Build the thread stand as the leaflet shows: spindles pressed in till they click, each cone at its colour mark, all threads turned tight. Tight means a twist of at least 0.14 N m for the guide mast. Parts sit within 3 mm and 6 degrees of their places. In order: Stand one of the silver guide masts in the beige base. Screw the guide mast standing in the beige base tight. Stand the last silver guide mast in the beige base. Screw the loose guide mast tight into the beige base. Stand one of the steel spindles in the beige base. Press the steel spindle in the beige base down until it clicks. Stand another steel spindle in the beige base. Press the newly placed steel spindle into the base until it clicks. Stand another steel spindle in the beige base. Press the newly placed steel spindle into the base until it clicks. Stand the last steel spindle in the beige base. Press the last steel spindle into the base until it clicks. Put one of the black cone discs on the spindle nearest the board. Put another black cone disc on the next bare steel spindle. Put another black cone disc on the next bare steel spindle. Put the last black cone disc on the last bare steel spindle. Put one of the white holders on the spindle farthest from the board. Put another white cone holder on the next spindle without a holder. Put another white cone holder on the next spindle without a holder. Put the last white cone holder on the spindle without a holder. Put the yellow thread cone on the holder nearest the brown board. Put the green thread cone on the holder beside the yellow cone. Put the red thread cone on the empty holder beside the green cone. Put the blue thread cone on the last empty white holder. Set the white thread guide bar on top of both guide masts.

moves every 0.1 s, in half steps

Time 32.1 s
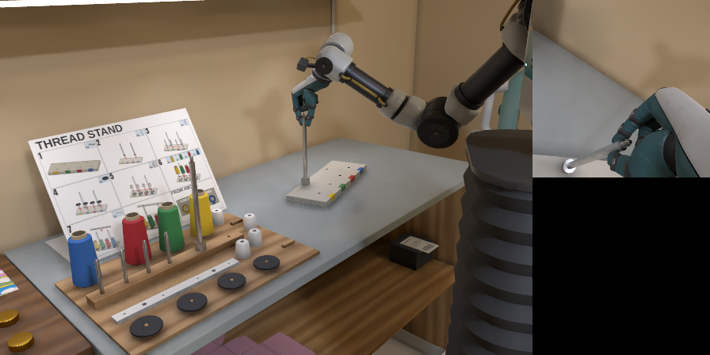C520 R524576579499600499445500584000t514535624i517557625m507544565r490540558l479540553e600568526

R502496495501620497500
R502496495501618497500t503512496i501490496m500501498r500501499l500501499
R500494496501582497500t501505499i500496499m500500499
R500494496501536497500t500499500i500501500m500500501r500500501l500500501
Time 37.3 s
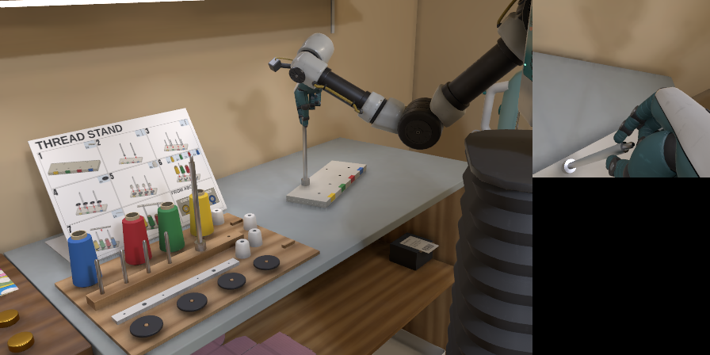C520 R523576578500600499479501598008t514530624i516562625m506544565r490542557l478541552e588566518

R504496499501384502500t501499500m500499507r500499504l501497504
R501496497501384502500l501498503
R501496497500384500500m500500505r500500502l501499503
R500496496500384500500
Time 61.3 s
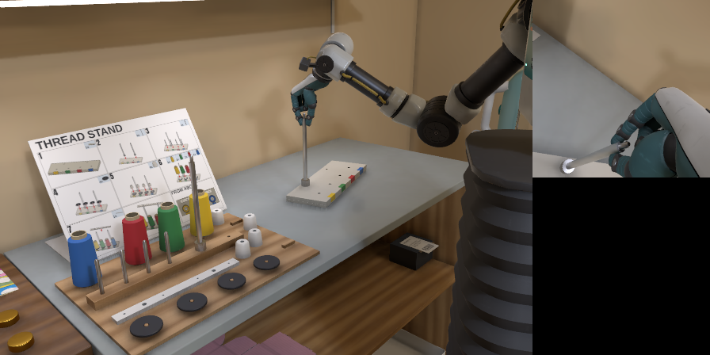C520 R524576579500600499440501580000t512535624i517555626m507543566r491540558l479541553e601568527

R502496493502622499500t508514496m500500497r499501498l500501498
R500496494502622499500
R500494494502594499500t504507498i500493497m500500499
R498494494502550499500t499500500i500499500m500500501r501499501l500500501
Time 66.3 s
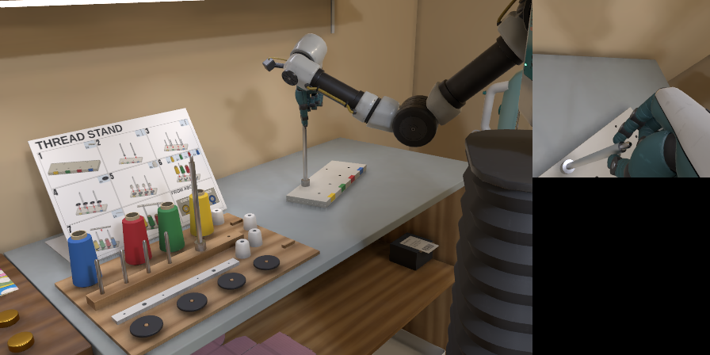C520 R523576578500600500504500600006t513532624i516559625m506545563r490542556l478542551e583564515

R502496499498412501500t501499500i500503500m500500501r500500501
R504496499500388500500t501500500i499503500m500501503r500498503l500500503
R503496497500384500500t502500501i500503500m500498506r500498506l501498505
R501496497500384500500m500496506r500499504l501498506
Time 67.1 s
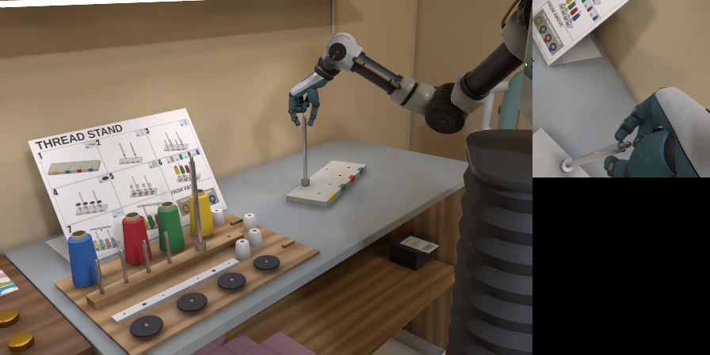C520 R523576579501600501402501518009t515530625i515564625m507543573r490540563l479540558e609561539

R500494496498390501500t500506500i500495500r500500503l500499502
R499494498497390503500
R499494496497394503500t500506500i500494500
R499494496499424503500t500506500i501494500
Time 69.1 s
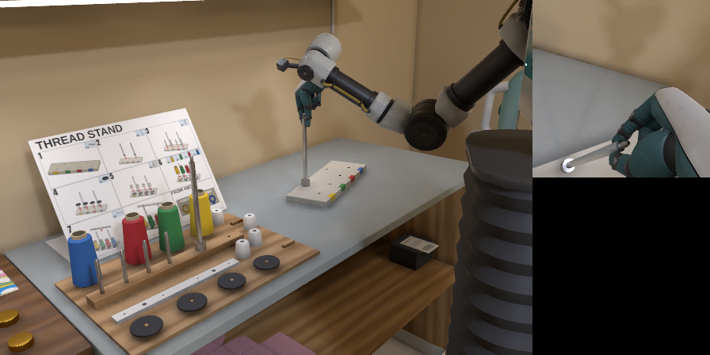C520 R524576579500600499475501597000t512536624i516556625m507544563r491541557l479540552e588566518

Rt500501500i500499500m500500501r500500501l500499501
R499494496502514499500t500498500i500502500r501499501
R499494496502496499500t501496500i500503500
R499494496500474500500t503493499i500506499m500500502r500500502l501500502
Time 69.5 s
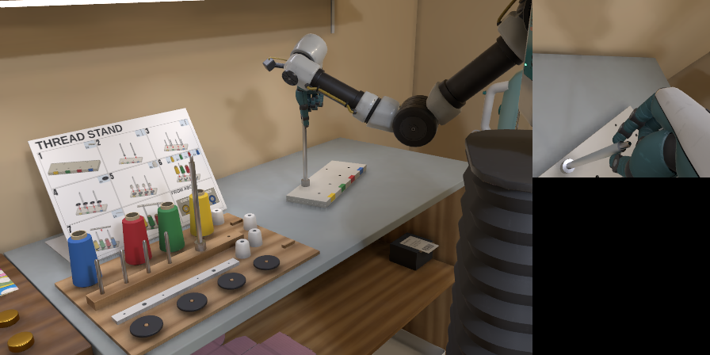C520 R524576578500600500507500600003t510534624i516559626m507544564r491541558l478539552e583564515

R499496498500436500500t504494500i499506500m500498504r499500504
R502496499500402500500t503497500i499504500m500499507l500500504
R504496499500386500500
R504494499500384500500m499501504r500500502
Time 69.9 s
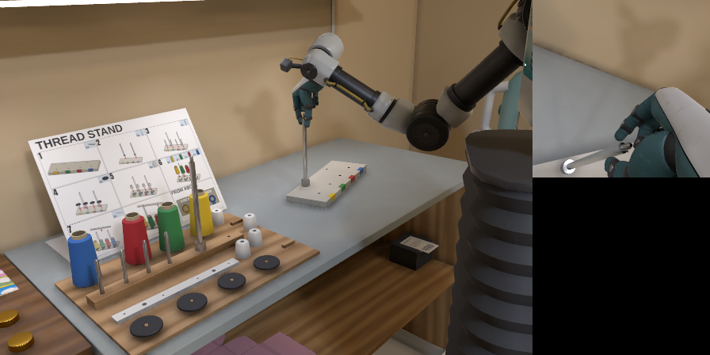C520 R523576578500600500454500589010t514529624i515565625m507543571r490541562l478539556e595568522

R501496497500384500500m499500502r500500502l500500502
R499496496498384501500m500500502r500500502
R499496496498384501500m500500502r500500502l500500502
R500494496499386503500r500500502
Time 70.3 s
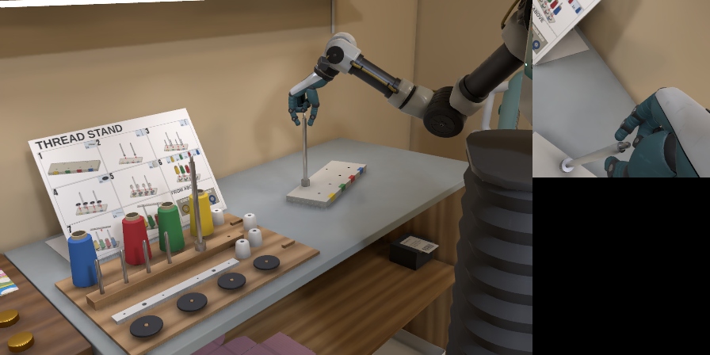C520 R523576578502600500405501531010t514529624i515565625m506543573r490541564l478539558e608563537

R501494497499388503500r500500502l501500501
R501494497499390503500t500505500i500495500l501500501
R499496498498390501500
R499496496498400501500i500494500
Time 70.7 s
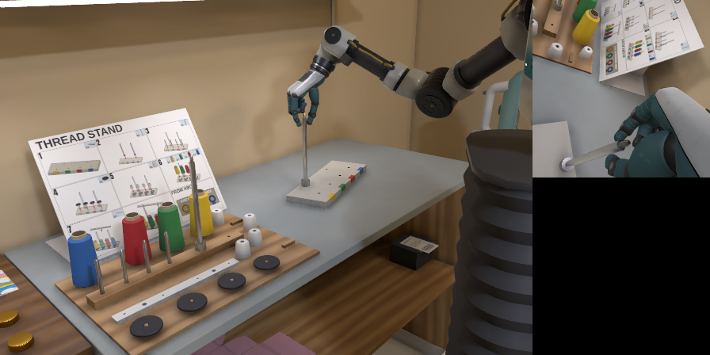C520 R524576579501600501409501458005t515532624i515561626m506543574r490541566l479539560e603552544

R498494494498434501500t501504500i501494500
R500494496498470501500t501504500i501494500
R503494497500490500500t500499500i501494500
R505496496500506500500t500504498i500496498
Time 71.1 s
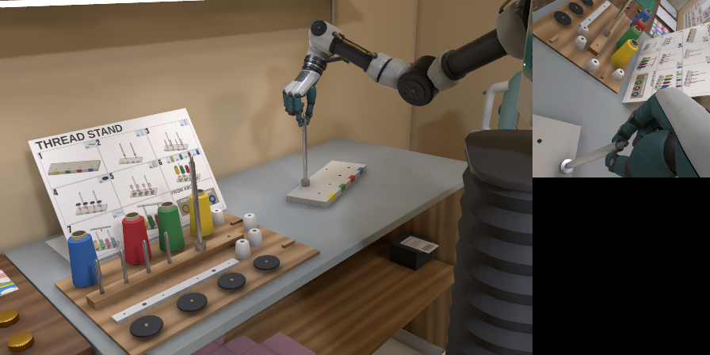C520 R523576578500600500426500433002t515533625i516557627m506543574r490541566l479539560e594546544

R504496499502544499500t501510497i502490496m500500498r500500498l500500498
R504498499502580499500t502516495i503486494m500500497r500500497
R506496498500602500500m500500497l501500497
R505496496501608502500i502486494m500500497r500500497
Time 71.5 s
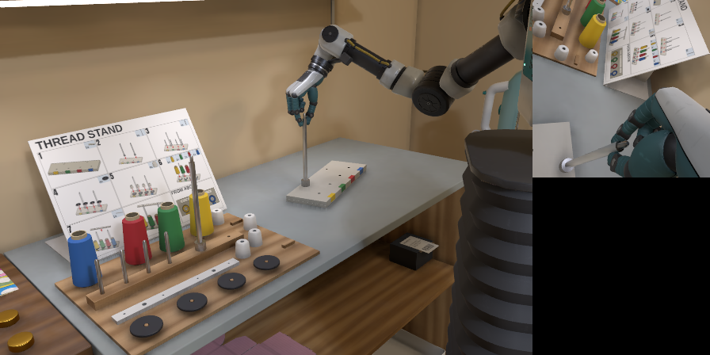C520 R523576579501600500405501470000t513536624i517556626m506543571r490541563l479539557e605554544

R502496495501612502500i501485494m500500497r500500497l501501497
R502496495501616502500t506512496m500500497
R500494496500620500500m500500497r500500497l500500498
R500494496500622500500t507513496m500500497l500500498
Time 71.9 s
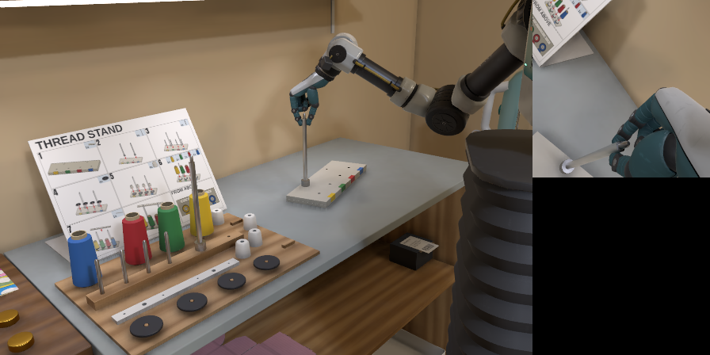C520 R524576579500600499410500544000t512536624i516556625m506543568r490541560l479540554e608564535

R500494496502622499500
R502494493502622499500t507513496i502487495m500500497r500501497l500501498
R500494494501622497500
R500494494501620497500
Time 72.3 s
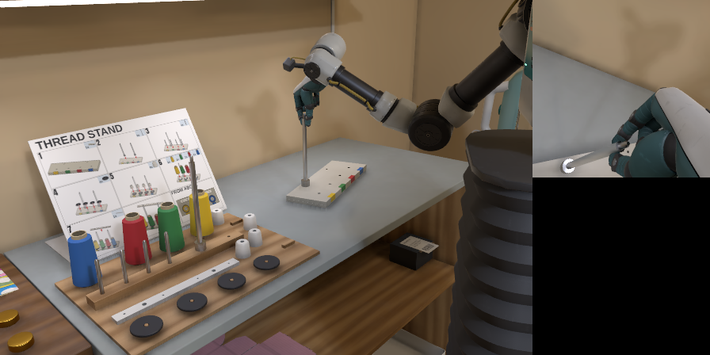C520 R524576579499600499470501596000t512535624i516555625m506544564r490541557l479541552e591567519

R500494494502590499500t508514496m500501499r499501499l500501499
R498494494504546499500
hold
hold
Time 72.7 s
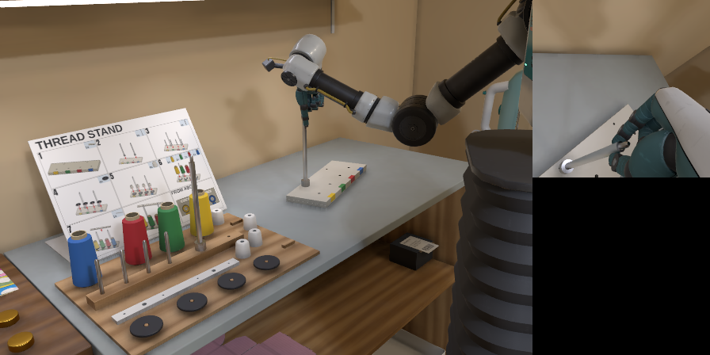C520 R524576578500600500511500599000t512535624i516556625m506544563r490542556l478542551e582563515

R501496497
hold
Rt509514496m500501499r500501499
hold
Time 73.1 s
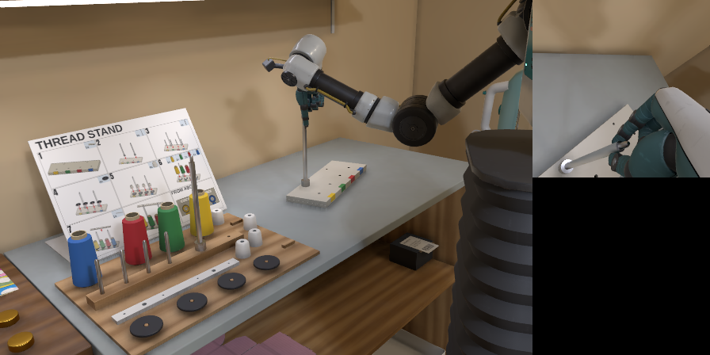C520 R524576578500600500511500599000t512535624i516556625m506545563r490542556l478542551e583563515

hold
R499496496500498500500t505507498i501493498
R497494497500494500500t499500500i500500501m500499500r500499500
R497494497498492501500t500498500i500502500
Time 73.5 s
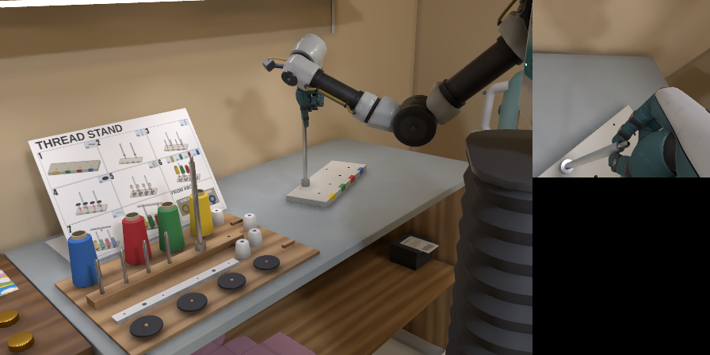C520 R524576578500600500508500600002t511534624i516557627m506545562r490542556l478542551e583563515

R499496496498484501500t501496500i500504499
R499496498500452500500t502494500i499507499m500500502r500499502l500499501
R501496497500414500500t503494500i499507499m500500504r500499504l501497503
R504496499501392502500t502498500i499504500m500497506r500499507l501498505
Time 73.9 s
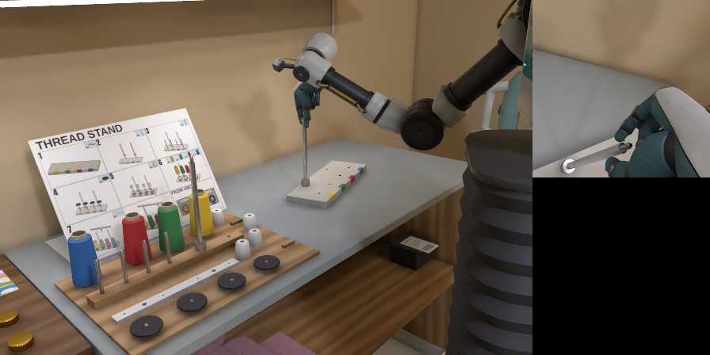C520 R523576578501600500470501595011t514528624i515564625m507544566r490541559l478539553e589566518

R504496499501386502500m500499507l500499503
R501496497500386500500m500501504r500499503l500500502
R499494496500384500500m500501504r500500502l500500502
R499494496498384501500r500500502
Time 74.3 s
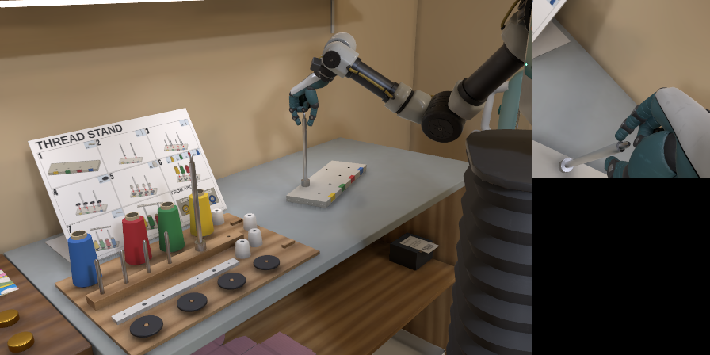C520 R524576579501600501412501547010t515529624i515565625m507544572r490540564l478539557e605566532

R500494496498386501500m500500502r500500502l501500502
R501494497498388501500m500500502r500500502
R501496497497388503500t501504500i501495500l500500502
R499496498497390503500
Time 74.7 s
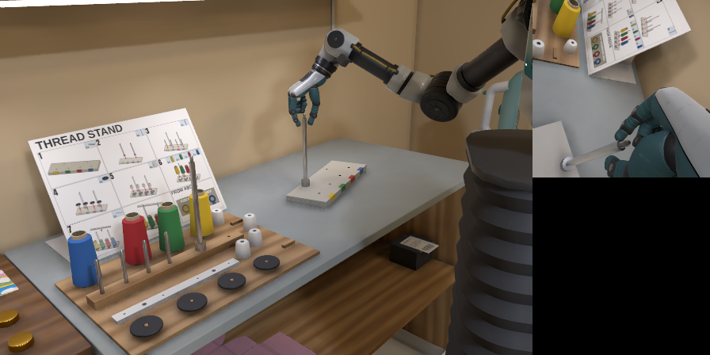C520 R524576579501600500404501473007t515531624i515562626m507543574r490540566l479539559e607556543

R499496498498394501500t500504500i500495500l500500501
R498494494498420501500t500504500i500495500
R500494494498456501500i501495500
R502494495500484500500t500501500i501494500
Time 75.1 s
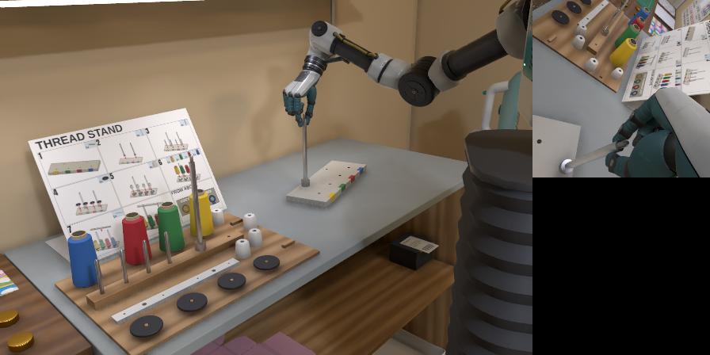C520 R523576578500600500425500433002t515533625i516557626m507543574r490540566l478539559e595546544

R506494498t500502499i500497499
R504496499502526499500t501508498i501492497m500500498r500500498l500500499
R504496499502566499500t501513496i502488495m500500497r500500497l501500497
R506496498500598500500t501514496i502487495m500500497r500500497
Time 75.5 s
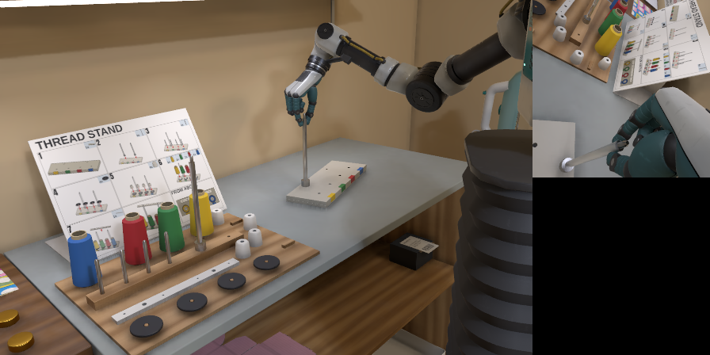C520 R523576579501600500415501448000t514535624i516556626m507543572r490540564l479539558e600550544

R505496496501606502500t502513496i502486495m500500497r500500497l501501497
R503496497501610502500t504513496m500500497r500500497
R501496497500616500500t506512496m500500497r500500497l500500498
R501496497500618500500t508512496m500500497r500500497l500500498
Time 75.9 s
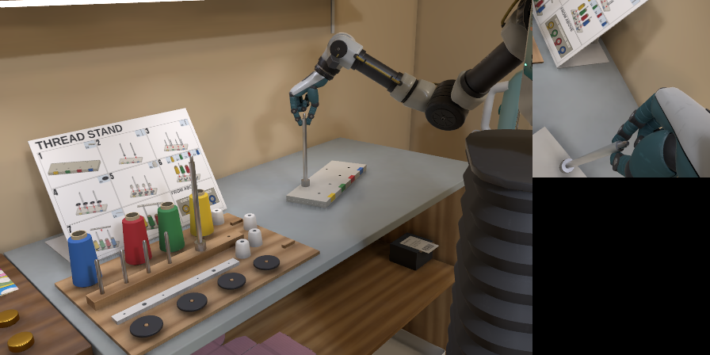C520 R524576579500600499404501528000t511537623i516556625m507544568r490540560l479540555e610561540

R502496495502620499500
R502494493502622499500m500500497r500501497l500501498
R500494489502622499500
R498494488502622499500t505511497i503487495m500500497l500501498
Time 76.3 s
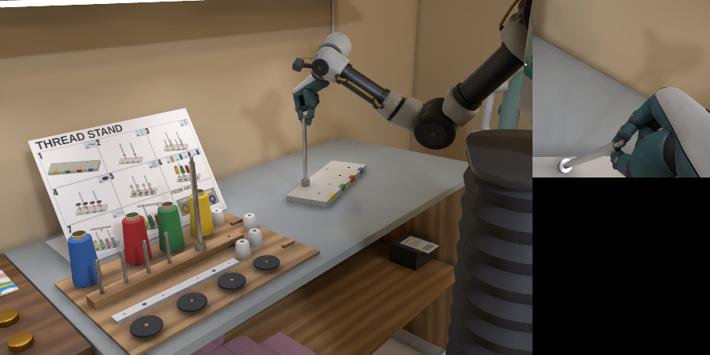C520 R525576580500600499454500589000t511539623i516553625m507544565r490541557l478541552e598568525

R496494489502622499500
R494494490502604499500i502488495m500501498r500501499l500501499
R494494490502562499500
hold
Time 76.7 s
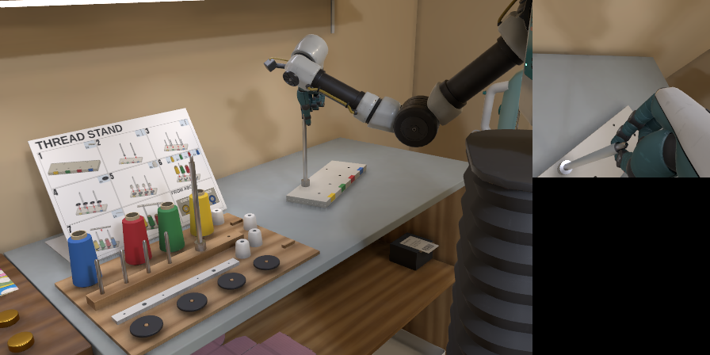C520 R525576579500600501510499599000t508543622i517553625m507545563r490542556l478542551e583564515

Rt508507498r499502499
hold
R500496496500500500500
hold
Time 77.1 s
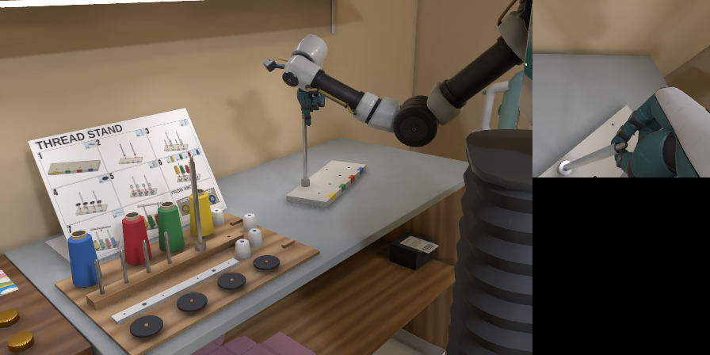C520 R525576579500600501511499599000t509542622i517552625m507545563r490543556l478542551e583564515

hold
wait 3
Rt507502500i501495498m500500502r500499502l500499501
Rt506491502i499508501m500500504r500499503l501499503
Rt506483502i498516501m500498508r500498508l501497506
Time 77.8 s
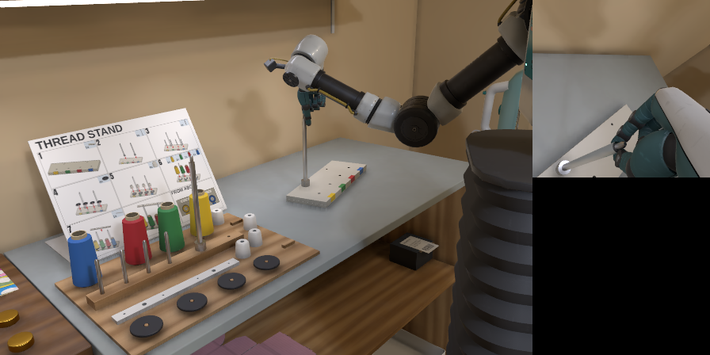C520 R525576579500600501511499599000t510541622i517554625m507545565r490542558l478541552e583564515

Rt506482502i498517501m499499509r500499505l501498507
Rt506485501i499511500
Rt501495501i500503500m500500502r500500502l500500502
Rt499500500m500500501l500500501
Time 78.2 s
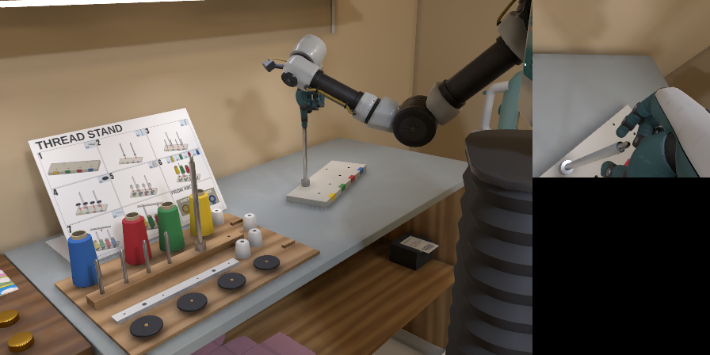C520 R524576579500600501511499599019t516522624i515570625m506543573r490541563l479539559e583564515

Rt499498500i500504500r500500502
R500494496500496506500r500500502
R498494494499490513500
R500496494501484523500r500499501
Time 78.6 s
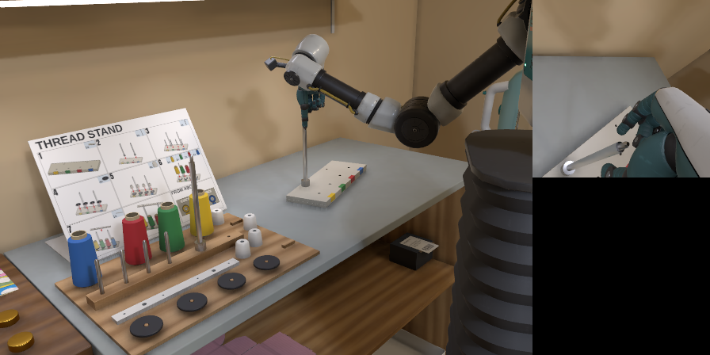C520 R524576579496600500508500600023t515521624i515573625m506543574r490541566l478539559e585565516

R505498496502478532500
R507498497499474537500
R508498499498474539500
R508498499496474538500
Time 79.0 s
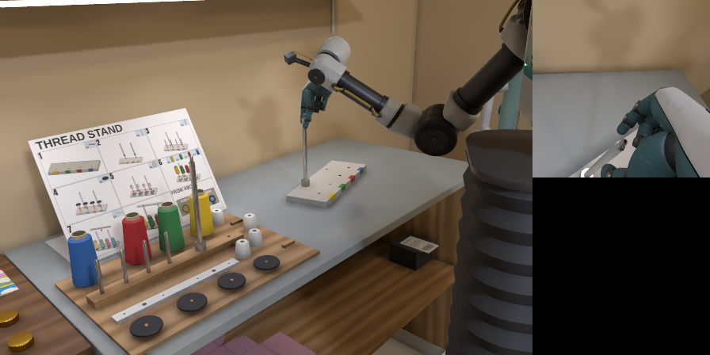C520 R524576578477597498494500600023t515520624i515573625m506543574r490540566l478539559e599571520

R506498498497476536500
R503496497496480527500
R503502497495486521500
R501518497496492512500
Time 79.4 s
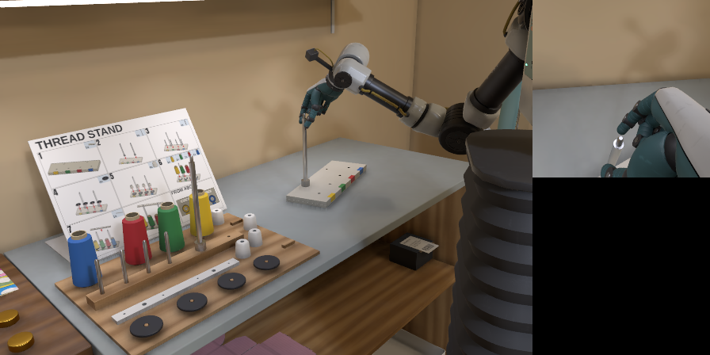C520 R524576578456589490478500598023t515520624i515573625m506543574r490540566l478539559e615573528

R501540497
R499564498
R501580497
R501588497
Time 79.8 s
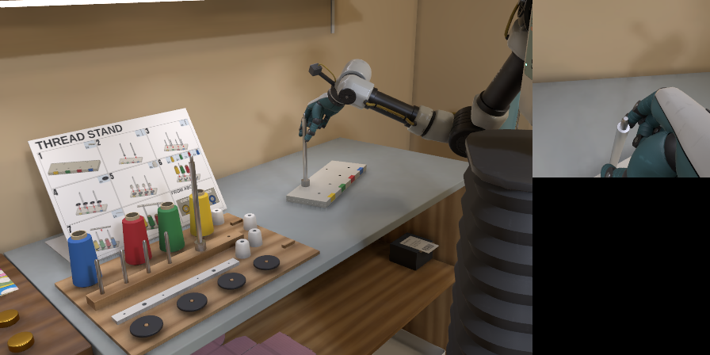C520 R524588578455588489477500597023t515520624i515573625m506543574r490540566l478539559e619575525

R501588497
R501578497
R501564497
R501544497
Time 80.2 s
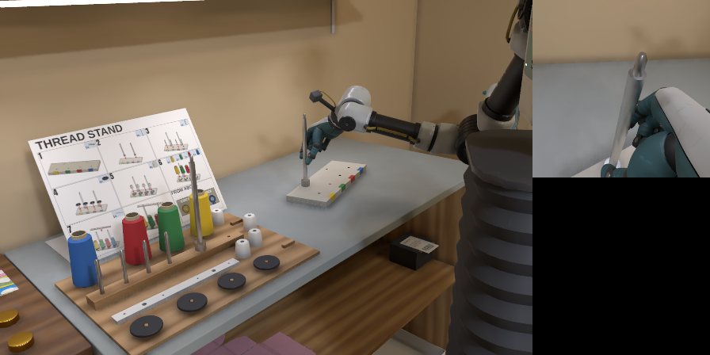C520 R524604578455588489477501597023t515520624i515573625m506543574r490540566l478539559e621578520

R501528497
R501512497
hold
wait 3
R502498499
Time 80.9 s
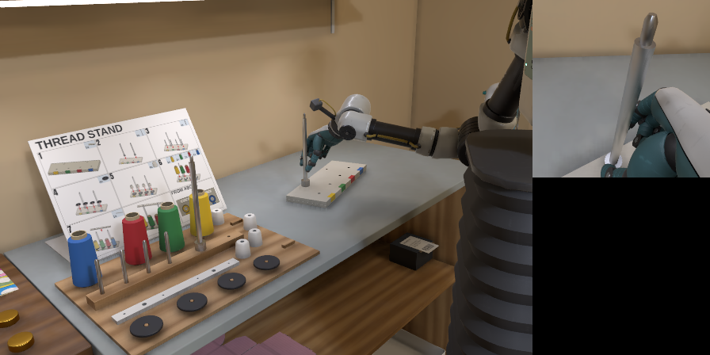C520 R524608578455588489477500597023t515520624i515573625m506543574r490540566l478539559e621579519

hold
R502498499
hold
hold
R501512497
